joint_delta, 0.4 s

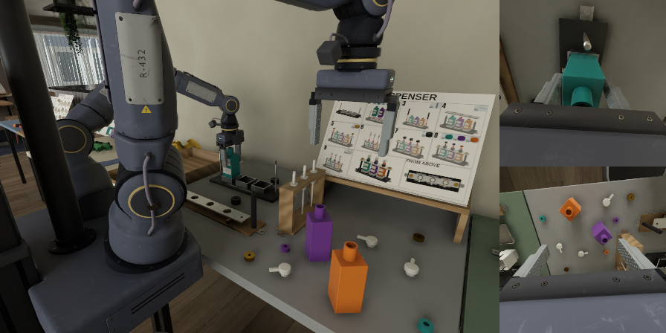R joints 33 -7 2 95 -17 81 -29, 298 -448 317, 0 0 -100, 0 100 0, 110. L joints -5 55 14 72 -34 63 -59, 575 97 92, 0 -1 -100, 100 0 0, 66. Torso joints 515. Base. Camera -163 -608 444, 72 60 -35, 63 -77 -2

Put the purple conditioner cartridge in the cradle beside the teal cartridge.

R495513515522496473590460 L495478507492510531493500 B500500500
